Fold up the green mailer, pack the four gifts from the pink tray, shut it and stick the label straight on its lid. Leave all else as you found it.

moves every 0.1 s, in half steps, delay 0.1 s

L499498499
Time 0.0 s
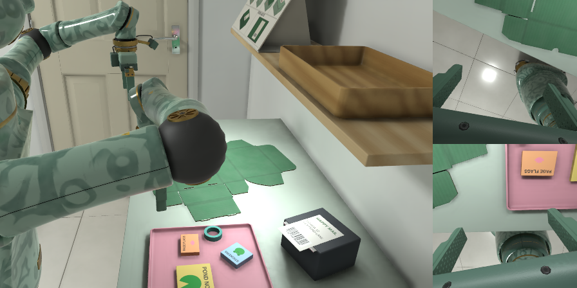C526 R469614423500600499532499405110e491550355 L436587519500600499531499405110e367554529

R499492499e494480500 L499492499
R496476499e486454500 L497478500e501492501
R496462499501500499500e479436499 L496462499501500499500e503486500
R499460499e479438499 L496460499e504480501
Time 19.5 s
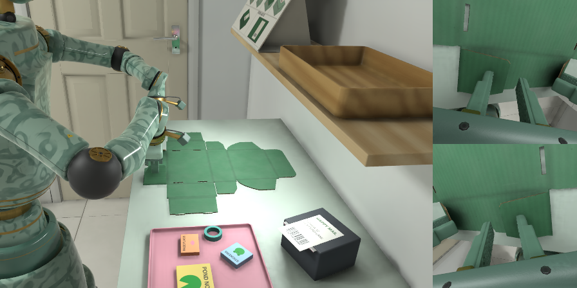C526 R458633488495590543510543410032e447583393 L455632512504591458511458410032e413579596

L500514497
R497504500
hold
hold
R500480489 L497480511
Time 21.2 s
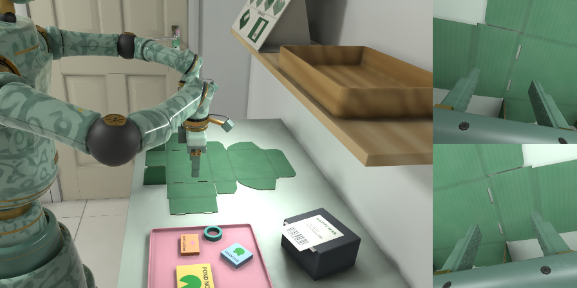C526 R490625471498599511511511401067e455570403 L483624535500599489511489401067e424565584

R575544489497500497500 L570544526504500499500
R545544494 L543544516
R520540497 L518540507501500496503
R506530500 L506530503500500497500
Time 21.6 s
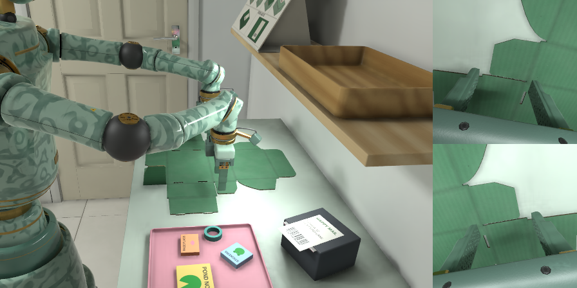C526 R506634469498600507511508401070e457574413 L498633541499600492511493401067e429570568

R501518501 L501520501
R500516500 L500518500
R499514499 L499516499
R499508499
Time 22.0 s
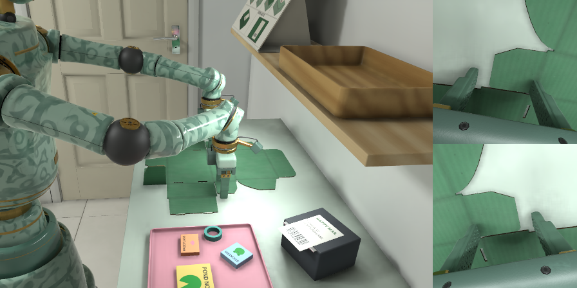C526 R507639469499600507511507401070e457577414 L498638541500600492511492401070e429573566

hold
hold
R500504514 L503502486
R502500527 L507500473
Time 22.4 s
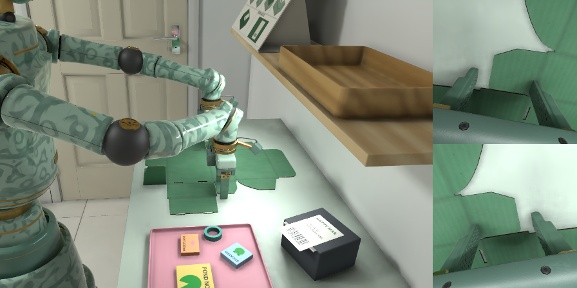C526 R507639469499600507511507401070e457577414 L498639541501600493511493401070e429573565

R500502531503498500500 L507502470
R499504521 L504504479499498499500
R497504514 L501504487
L501502490
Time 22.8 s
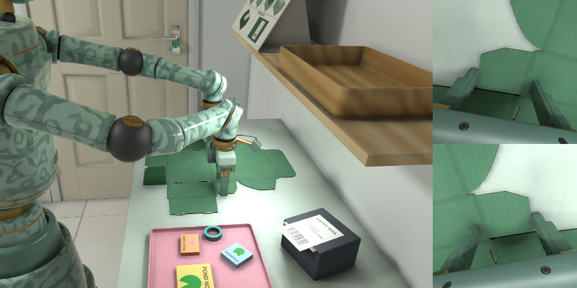C526 R507639473499600506511506401071e457577418 L499639537501600494512494401071e431573560

R499494510 L500494489
R497484511 L500484489
R497472514 L500472486
R495466517 L500466483
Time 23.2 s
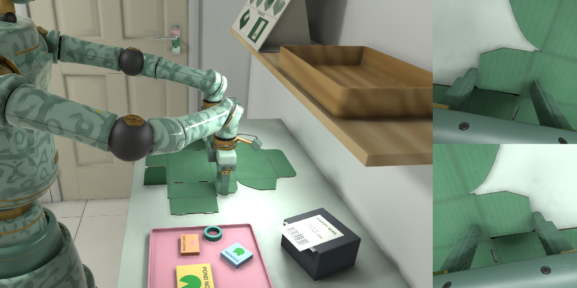C526 R508638473499600506512506401072e458577418 L500638537501600495512494401072e431572561

R495468520 L500468477
R496472518 L501472479
R497488500 L499488499
R501504476 L495506523
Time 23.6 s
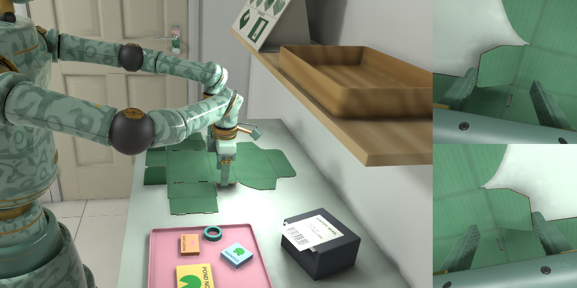C526 R507632475499600506512506401071e458573419 L500631535501600494512494401071e431569561

R504524467506500500500 L495524534494500500500
R501534476508500500500 L496534527492500500500
R498530490507500501500 L497530509493500499500
R499518504506500500500 L500518494493500499500
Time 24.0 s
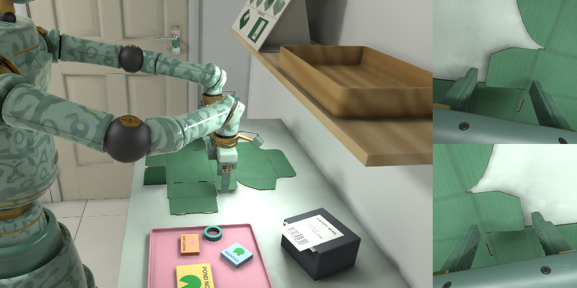C526 R508636470499599510512510401070e457576414 L499635540501600490512490401070e430572566

R497506514 L501506487
R496502518 L500502483
R496500516 L500500483
R497496514501500501500 L500496486
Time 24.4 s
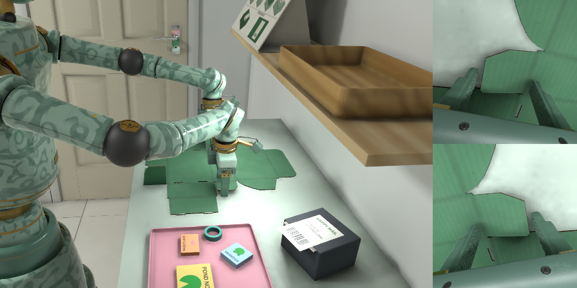C526 R507639472499599512512512401071e457578415 L499638538501599487512487402070e430574565

R500484508511500503500 L501484490490500499500
R499470510525500502500 L500472489477500497500
R496460516533500504500 L500460483467500496500
R495452523535500504500 L501454476465500496500
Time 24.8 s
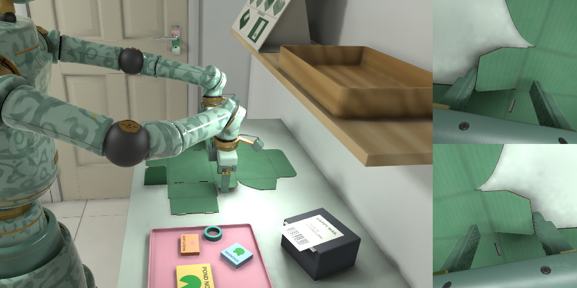C526 R507635474498598521511521403071e456578413 L500635536502598480512480403071e429573567

R493452530531500502500 L502454469469500498500
R495462534521500501487 L502462463477502497487e499490507
R495476540510500501500 L502476460489500497500
R494490544504500501487 L502490458496500499486
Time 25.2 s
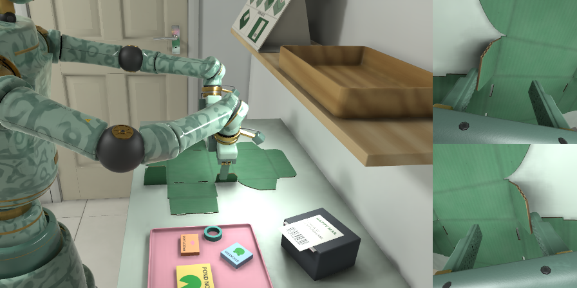C526 R507626480496591541511541409057e455578409 L500625530504591459511459409058e428572571

R494510544 L504508456
R495524543500500500487 L505524457500500500488
R495534537 L502534463
R496538530 L501538470
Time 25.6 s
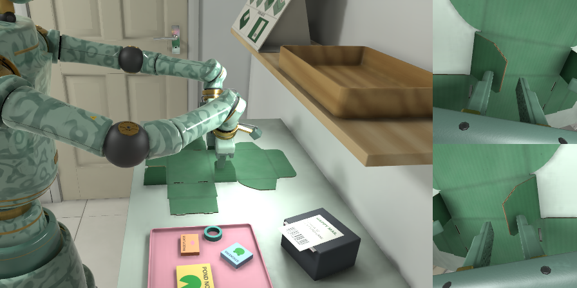C526 R505628489495591542510542410032e456579416 L502627521505591458511458410032e430573565

R496534518 L501534482
R497526509 L501526490
R499514501 L499514496
hold
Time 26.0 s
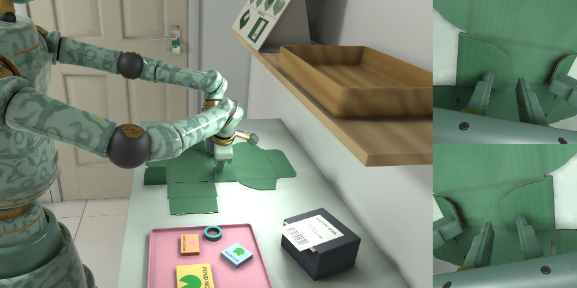C526 R505635494495591542511542410031e456583420 L502634516505591458511458410032e430576559

hold
R501482490 L499484510
R503462477499500499500 L497464523
R502452458493500499500 L494452544507500501500
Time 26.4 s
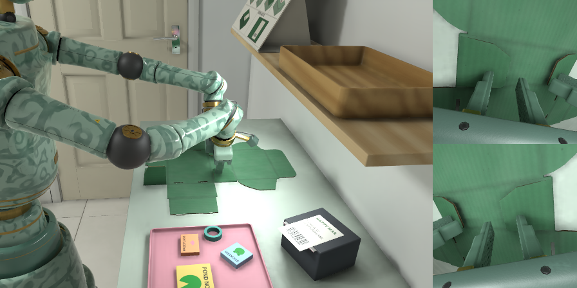C526 R505634493495591542510542410032e456582420 L502633517505591458511458410032e430576560

R499452441487500499504 L487450560514500503504
R489454442483500497500 L478452554517500503500
R477458449480500497508 L468458544518500501512e488466555
R470474448480498500500 L460474544518500501500
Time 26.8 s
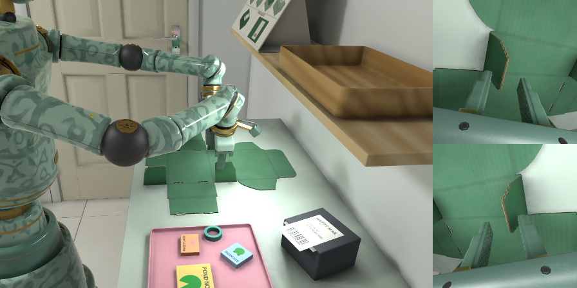C526 R505624482497594534511534407036e456576411 L499623528504594466511466407036e429570570

R467492440483498500511 L454492550517500503511
R462506427482500499500 L447506563518500504500
R458512417479500499511 L442510572520500503511
R456518413479500499500 L439516577520500503500
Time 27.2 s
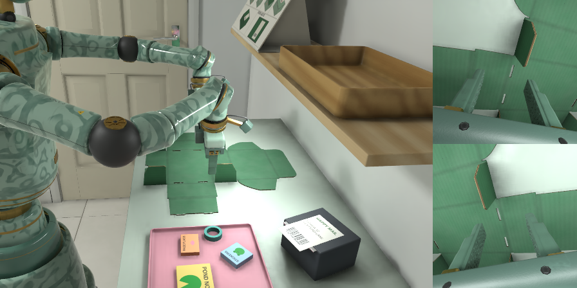C526 R498621468498598521512521403055e454571401 L489621539503598480512480403055e423566584

R459526413482500499504 L442526577517500503504
R468542427489500500500 L454542561510500504500
R478552445494500500500 L467552549506500503500
R488552469 L482550530
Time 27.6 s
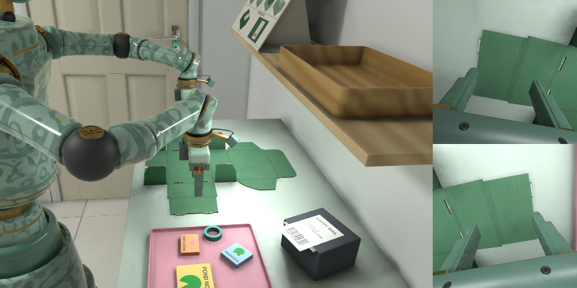C526 R490627450500600508512508401070e447571388 L477627555501600492512492401070e415567597

R496544485 L492544514
R497532494 L496532504
R499520499 L497520500
R499516501 L499516499
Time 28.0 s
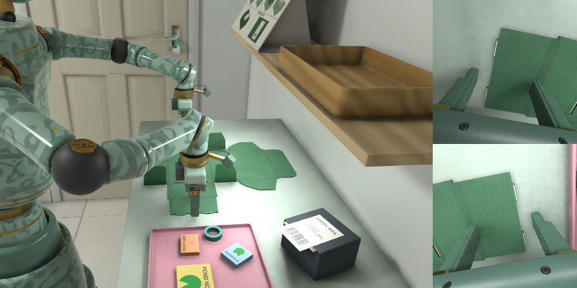C526 R488637446499600508512508401070e444576385 L475637559501600493512493401070e412572599

R499514501 L500514500
R500508500 L500508500
hold
hold
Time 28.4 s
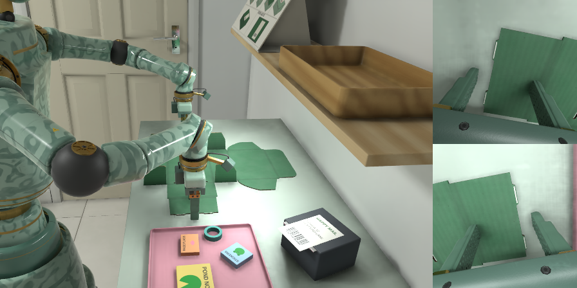C526 R488639446500600507512507401070e444577386 L475639559501600493512493401070e412573598

R499504513501500501500 L501502484
R498502525 L502500472
R499502530 L504500470
R499504524 L504502479
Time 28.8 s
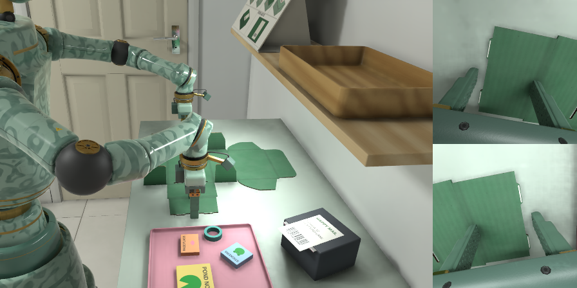C526 R488639448499600506511506401070e445577387 L475639556501600494512493401070e413573597

L503504489
R499502510504498501500 L501502490
R499494510 L500494492
R499484513 L501484490
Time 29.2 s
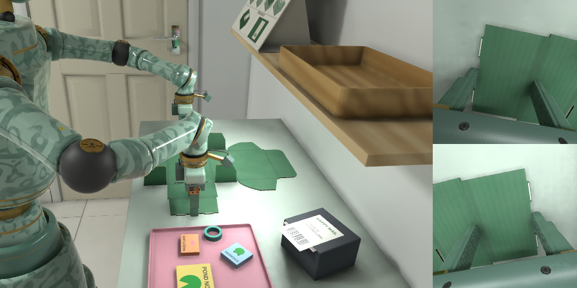C526 R488639450499600505512505401071e446577389 L475639554501600494513494401071e414573596

R497472514 L501470487
R496466516 L500464483
R495466520 L500466477
R495468523 L502468475
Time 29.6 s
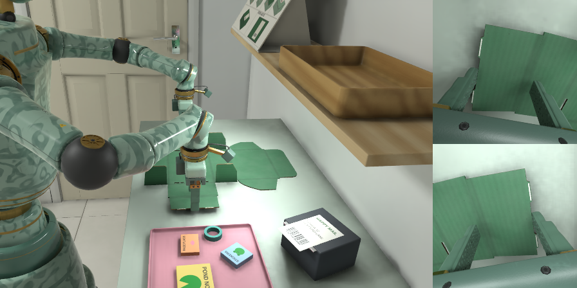C526 R488635451499600505512506401071e447575389 L475634554501600495512494401071e414571596

R495470528 L501472470
R496476524 L501476473
R500490494 L497492506
R504510462 L493510538
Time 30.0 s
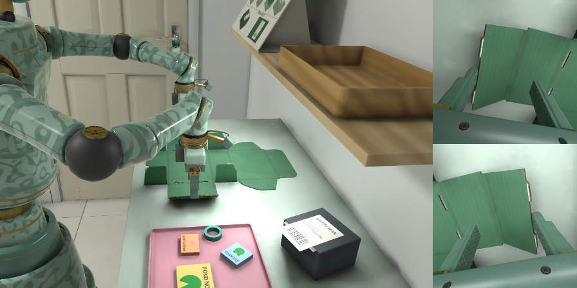C526 R488628454499600505512506401071e449571391 L476627550501600495512495401071e416567595

R502536458508500500500 L492536543493500499500
R501554470508500500500 L495556528491500497500
R501546490507500501500 L499546510493500499500
R500524506506500500500 L501524496
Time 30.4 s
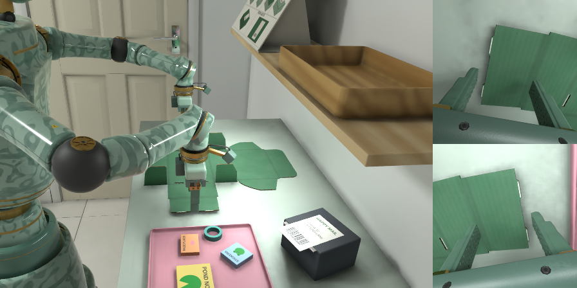C526 R488636446498599510512510401070e444575385 L475635558501600490512490401070e412572599

R497506514 L500506486497500500500
R496500518 L500500480
R497500517 L501500484
R499498513503500500500 L501498487499500499500
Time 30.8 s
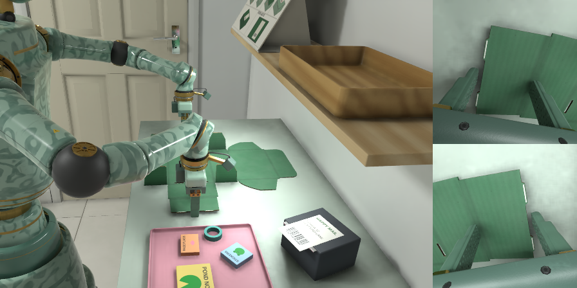C526 R488639449498599512512513402070e444577386 L475638555501599488512488402070e412574598

R497488509516500501500 L500488492487500499500
R496478507527500504500 L498478490473500496500
R496472510534498505500 L498472490465500496500
R497468511538498504495 L500468489465500496495
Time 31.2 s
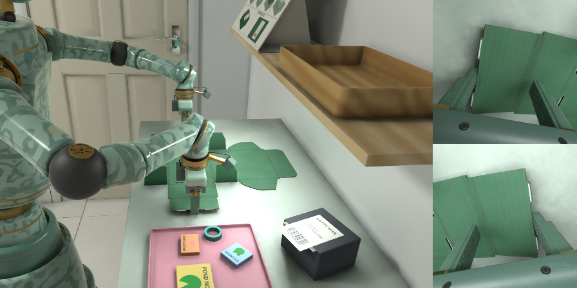C526 R488636450497598522512522403071e443577384 L475636554503598479512479403071e410575600

R497472511534500502500 L501472487467500496500
R497476514525500502483 L500478483473500496482
R499484513 L501486487
R497492511503500500477 L501492490497500500478
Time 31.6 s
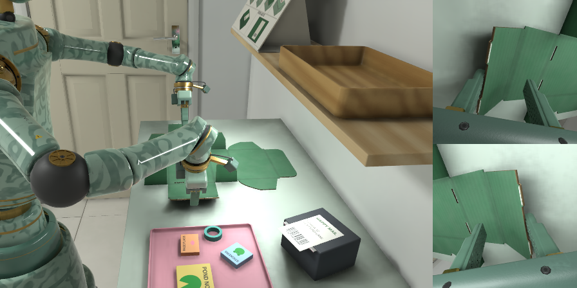C526 R488630451495590543511543411051e438577379 L475629553506590458511457410050e405576604

R497494506497500500500 L501492493501500501500
R497494503497500500472 L499494496503500500472
R499496504
L499500501503500500500
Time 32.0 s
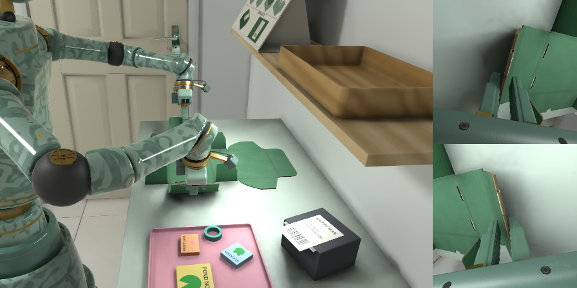C526 R487629453494590543511544411005e439577379 L476628551505590457511457411003e406576603

R500500494497500500500 L500500506
hold
R500500494
hold
hold
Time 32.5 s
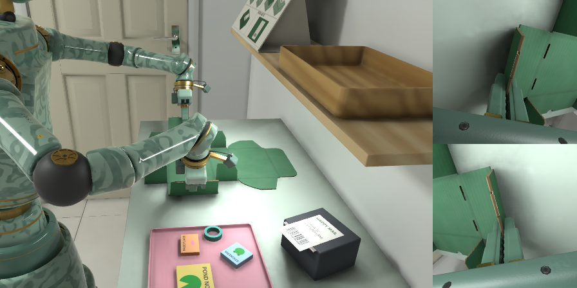C526 R487629454494590544511544411002e439577379 L476628550505590457511456411002e406576603

R500484503490500499500 L500484497508500500500
R499466513484500499500 L501466487516500501500
R496456524483500497500 L502456475518500501500
R495454534483500497500 L504452465518500501500
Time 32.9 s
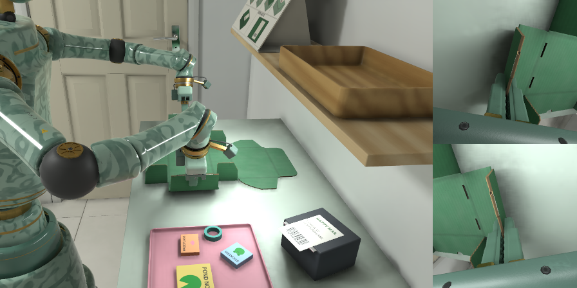C526 R487624456495593536511537408002e441575381 L476623549505593464512464407002e408573602

R495454540480498497500 L505454457520500503500
R495460545479498499500 L505460455520500503500
R492468551480500497500 L505468449520500503500
R491474552480500497500 L505474446520500503500
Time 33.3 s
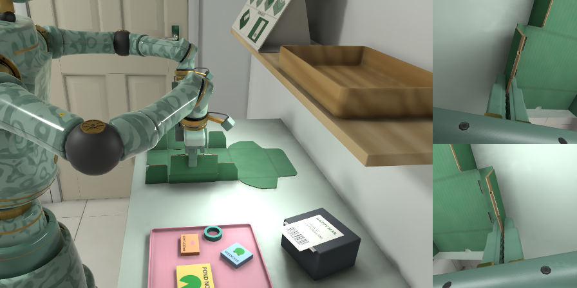C526 R486615465497598521512521403002e449569390 L477615539503598479512479403002e416564595

R494482550483498497500 L505482449516500501500
R495488543490498499500 L504488459510500501500
R497498509506498500500 L500496494494500500500
R500506475521500501500 L495504526479500496500
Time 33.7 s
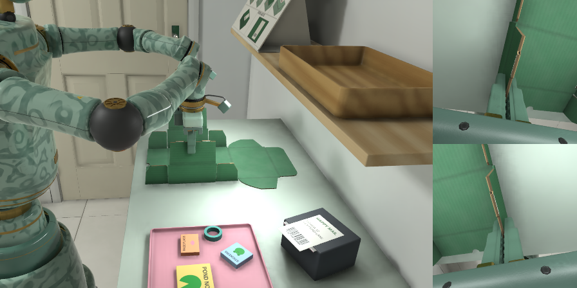C526 R485612474498599511512511401002e456563403 L478612530501599490512490401002e424558585

R502512455531500502500 L492512543469500498500
R502516452534500505500 L494516547466498498500
R504520453535500504500 L494522547465498496500
R504524456535500504500 L494524544466498495500
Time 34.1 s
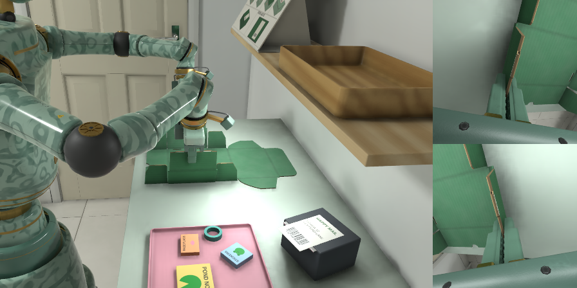C526 R486615464496594533512533406002e448569390 L477614540504594467511467406002e416565596

R504526462533500504500 L493526538467500496500
R502526469530500504528 L496526533472500498528
R501516482517500503500 L497518520484498499500
hold
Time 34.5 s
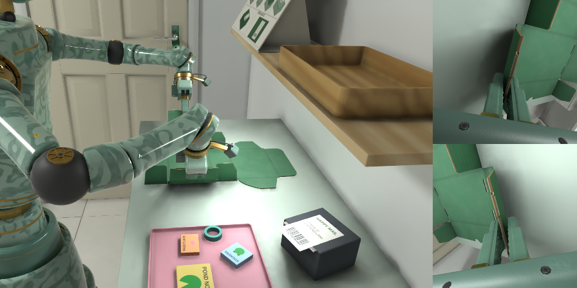C526 R487621457493584554510554417026e439576379 L476620547506584446510446416022e406575604

L497498500500500500500
R499500499 L499498499
hold
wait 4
R497498500 L497498500
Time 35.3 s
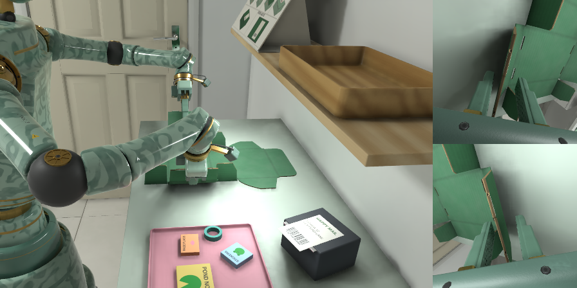C526 R487621456493584554510555417030e438576378 L476620548507584446511446417030e405576604

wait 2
R500498500
hold
R499494499500500500503 L499494501500500500503
R500476486 L497476514
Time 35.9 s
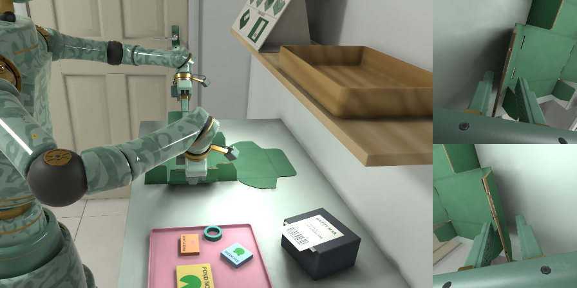C526 R487621456493584554510555417030e438576378 L476620548507584446511446417030e405575605

R504458473500500500504 L498458525
R508456474497500500500 L496450521503498494500
R518464484494500500500 L497454511507496487500
R541476501489498500500 L499462496511494480500
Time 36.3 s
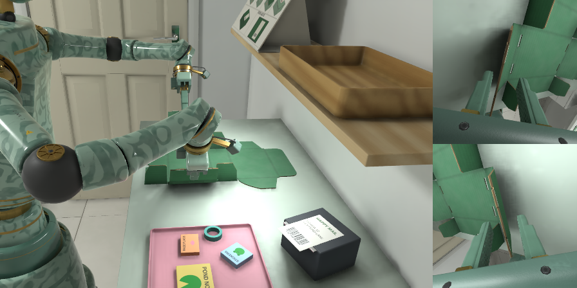C526 R488614452493584554510554417034e437573376 L475612552508584447510446416033e403572607

R561486515482498502500 L503470483515492473500
R574492527475498503500 L502478472515490470500
R575494534472498503500 L498482465515490470500
R559502543470500502500 L494490458515492470500
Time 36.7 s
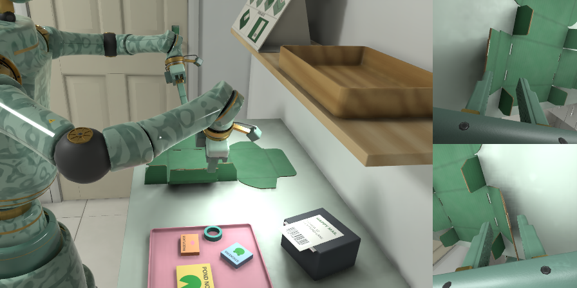C526 R501610455491590543511543411034e448569389 L476606548527586457506454411033e400569610

R537512550470500502500 L491498449515492470500
R518522562467498502500 L488504444515492470500
R505528572465498502500 L486508442515492470500
R500530572467498502500 L484510451515492470500
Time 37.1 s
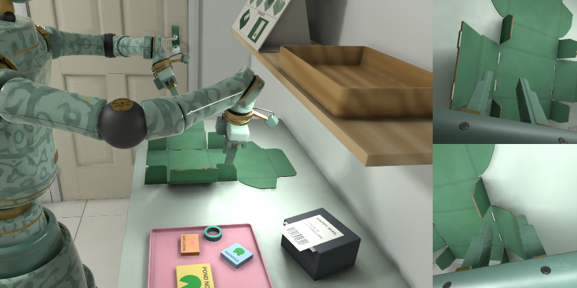C526 R510613466487597521511523403034e458565412 L474606537549582470503464407033e401570609

R498530565470498502500 L481512459515490470500e521520478
R499530541480498500500 L480514469515490470500
R497532520492500500500 L478516476515492470500
R497522506497500500500 L476518479515492470500
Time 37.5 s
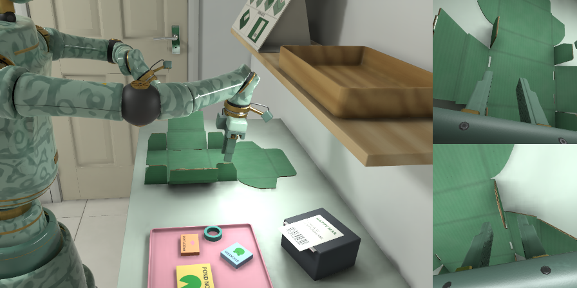C526 R510620479486599500512502401034e460564435 L470609529568572484503475403033e406575604

L474518483515490470500
L472520489515490470500
L470522491515492470500e500554469
L467520493517492469500e493554470
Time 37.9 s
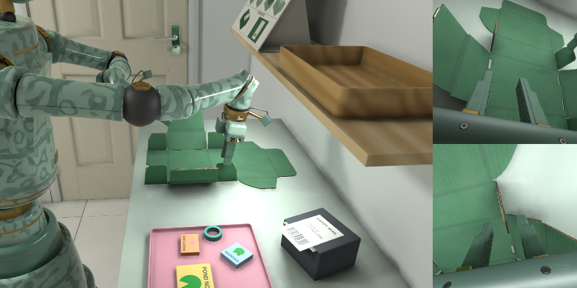C526 R509622480485599499512501401034e460566437 L465613525583556497505486401033e407586598

L465520499517490469500e485558472
L462522502515490470500e481556473
L465522502514492474500
L477512500510494484500
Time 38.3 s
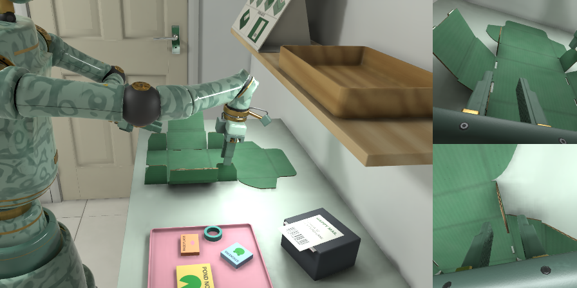C526 R509622480486599499512501401034e460566436 L457618524593535509510497401033e404598592

L492502500503498494500
L500500500
hold
hold
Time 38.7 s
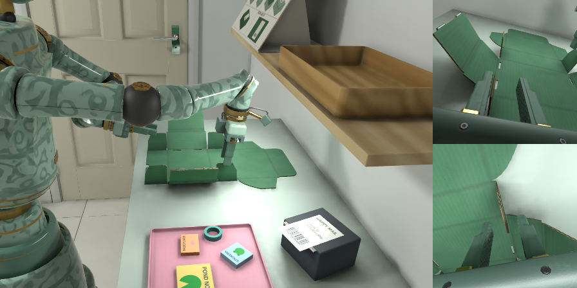C526 R509622480486599499512501401034e460566436 L455620524595528512513500401033e403602590

hold
R501516504 L502508507500500500508
R503534506499500499500 L503518514500500497505
R503540508 L502526510500502492500
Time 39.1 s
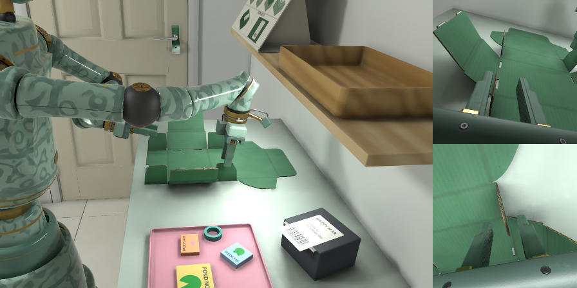C526 R510625480486599499512500401034e460566437 L455621525595528512513500401033e402602591

R502534507500500497466 L499534501503502486503
R500520503 L499536499503500483500e498512487
R500506500500500500500 L499532496501500484500
L499520499
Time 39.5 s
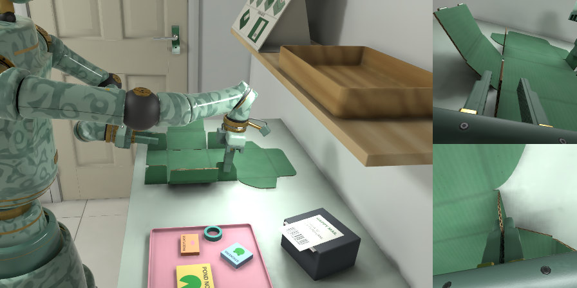C526 R510631481487599498512500401002e459570440 L455629526598517512512500401036e401603591

hold
L500500500
L500498500500500500464
L500498500
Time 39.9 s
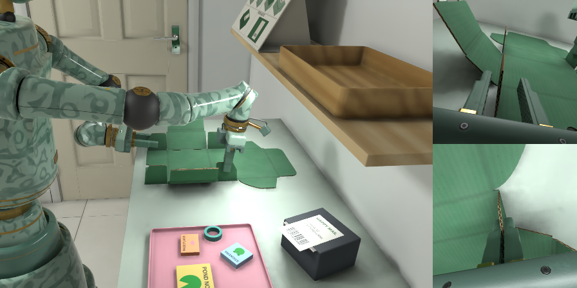C526 R510631481487599498512500401002e459570441 L455631526598515512512499401022e401604590

hold
hold
hold
hold
L503498497500500503500
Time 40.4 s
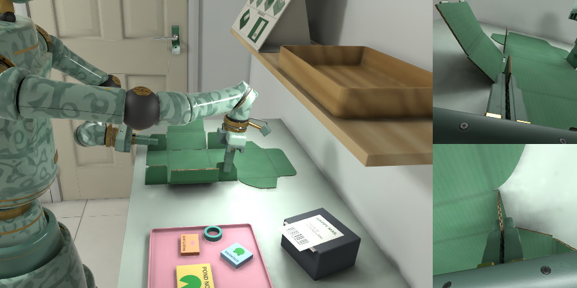C526 R510631481487599498512499401002e459570441 L455631526598515512513500401002e401604590

L507496498499500516500
L511494500495500528500
L514496500495500534500e516472513
L516496501495500534500e519472510
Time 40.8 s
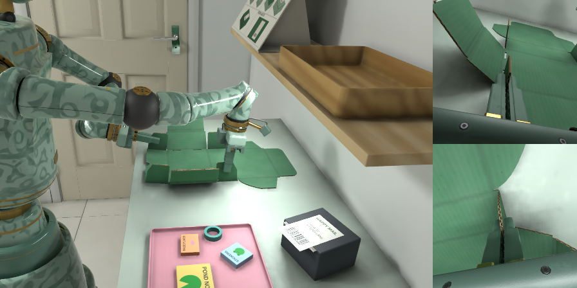C526 R510631481487599498512499401002e459570441 L456629526595530512513500401002e401602591

L516498501495500537500e517474508
L516500501495500537500e517474505
L517502500495498537500e517472503
L517504500495498537500e518472501
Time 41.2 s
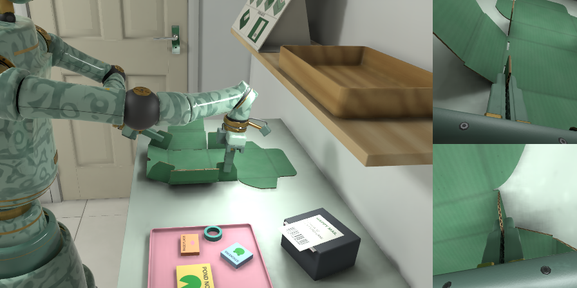C526 R510631481487599497512499401002e459570441 L459628527583554510512500401002e405596593

L517506500495500537500e520470500
L517508503495500537500e520472500
L517510503495498537500e520472497
L517512503496498535500
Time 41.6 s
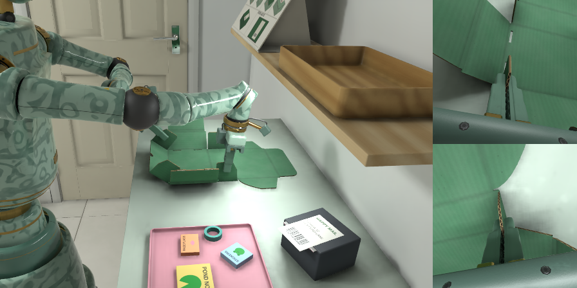C526 R510631481487599497512499401002e459570441 L462628527565575508511500401002e409589594

L517514503496498535500
R499500504501500499500 L517516503496498535500
R496498504504500487500 L516516501496498535500
R493496502505500474500 L516518501496498535500
